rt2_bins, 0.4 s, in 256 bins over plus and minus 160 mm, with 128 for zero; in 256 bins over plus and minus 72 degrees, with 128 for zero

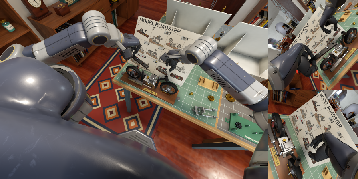R 500 48 164, 4 -4 -100, 81 58 1, 20, tips 15 29 124, 24 64 125, 6 64 125, -10 40 66, -21 40 58. L 410 231 230, 14 5 -99, -94 32 -12, 5, tips 18 -32 107, 18 -59 108, 7 -45 63, -11 -43 56, -22 -42 51. Base. Head 29 62. Camera 69 33 604, 43 23 -87, 48 -88 1

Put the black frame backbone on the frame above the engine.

0 126 57 148 124 112 166 201 128 128 128 128 128 128 128 128 128 128 128 128 128 128 129 150 84 79 122 138 151 255 128 128 128 128 128 128 128 128 128 128 128 128 128 128 128 128 128 128 128 128
